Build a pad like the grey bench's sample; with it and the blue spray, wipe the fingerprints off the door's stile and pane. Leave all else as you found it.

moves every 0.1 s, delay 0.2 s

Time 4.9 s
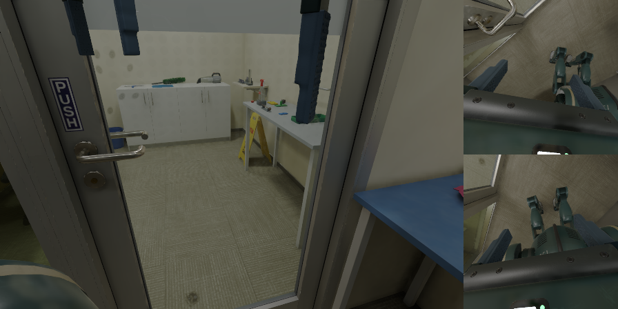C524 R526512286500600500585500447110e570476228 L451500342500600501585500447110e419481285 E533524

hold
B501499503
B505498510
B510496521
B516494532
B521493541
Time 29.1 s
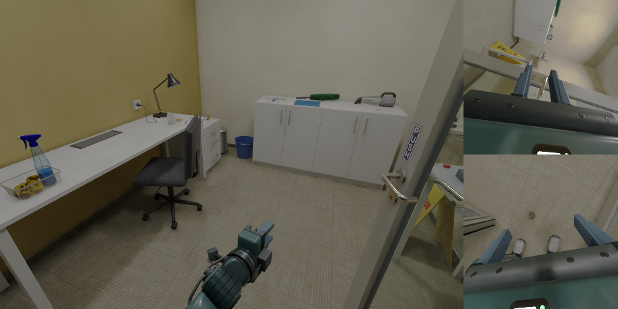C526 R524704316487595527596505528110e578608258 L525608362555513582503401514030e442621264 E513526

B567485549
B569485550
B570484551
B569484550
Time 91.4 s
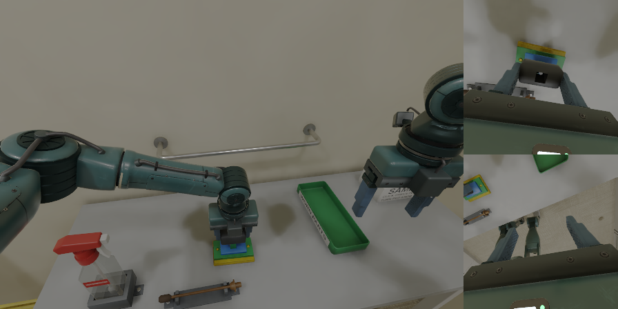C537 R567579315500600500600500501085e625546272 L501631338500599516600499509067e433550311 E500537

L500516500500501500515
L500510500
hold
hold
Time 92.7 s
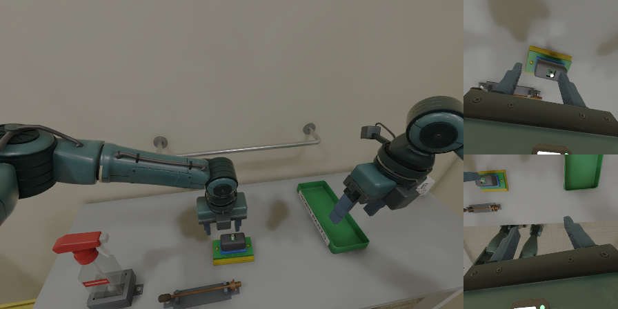C537 R556591321482598511592513536077e625552271 L491625340499599515599499515059e424546309 E500537

R474526515511475512500 L443479506498489499500e457486480
R474528514511475512500 L443476500498488500500
R475527514511475512500 L444474496498488500500
R475527514511475512500 L446473490498489499500
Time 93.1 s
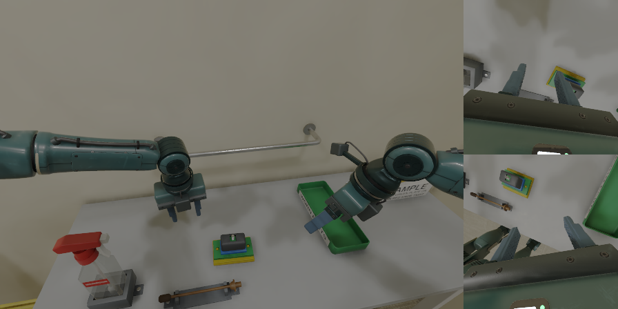C537 R545602328459590515568520570077e624558270 L467618345499599512595497531051e405540302 E500537

R475527513512474512500 L446473485498489499500
R476526512512475512500 L448474481498489500500e465488462
R476526512511475512500 L448477476497488500500
R477527511511475511500 L450481471497487499500
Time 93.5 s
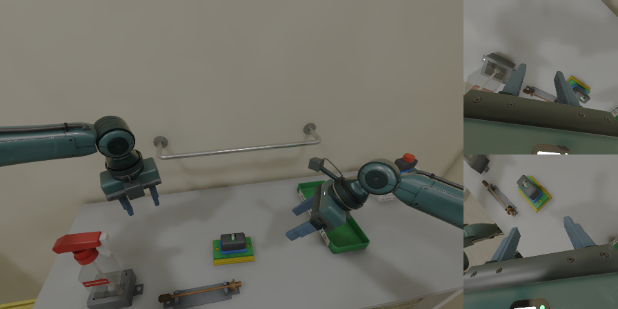C537 R533614334439578509533516593077e619567274 L442606341499600510588497548051e387535288 E500537

R478528509511476510500 L451488466498487499500
R482531505507485507500 L453497462498487499500
R488530502503495502500 L458507459497487500500
R494520501501499500500e491505503 L464519457497487500500
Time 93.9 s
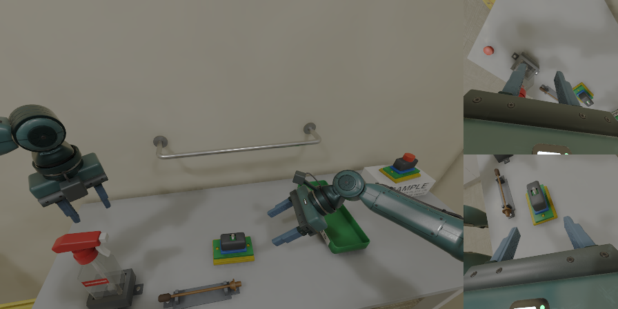C537 R523626339425566495495503600077e607579280 L420597328499600506577497564051e372534267 E500537

L470530458498488499500
L476539461498489499500
L482546464498490500500
L487550467498491500500
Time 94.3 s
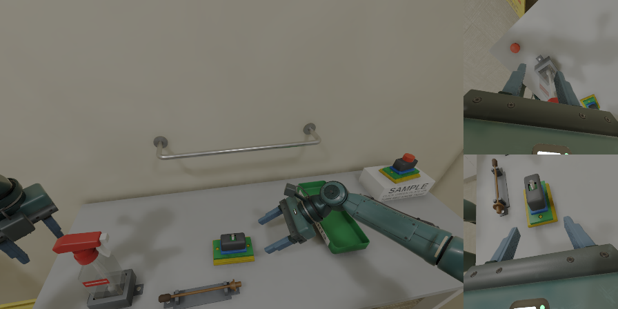C537 R520635339424564492490500599077e602583282 L403605310500600503564498577051e365541244 E500537

L489551470499492500500
L492549478499494500500
L495544487
L498526495500499500500
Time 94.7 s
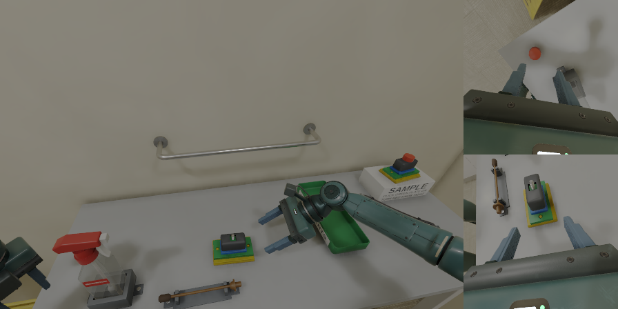C537 R520635339424564492490500600077e602583282 L397627295500600501552499585051e365544233 E500537

L500508499
hold
hold
R500501500 L500500501
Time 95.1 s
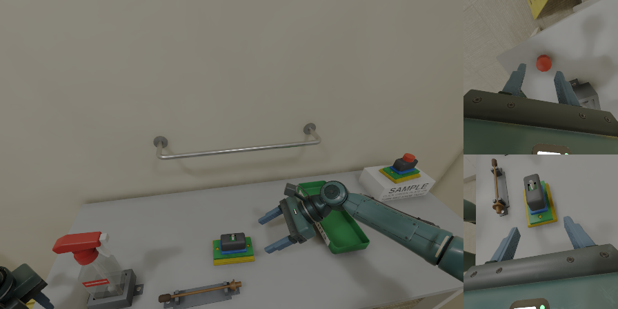C537 R520635339424564493490500600077e602583282 L396639292500600500550500587051e365544235 E500537

hold
hold
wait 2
R492507499 L500509502500501501500
R484514498500499500500 L501519504500502501500
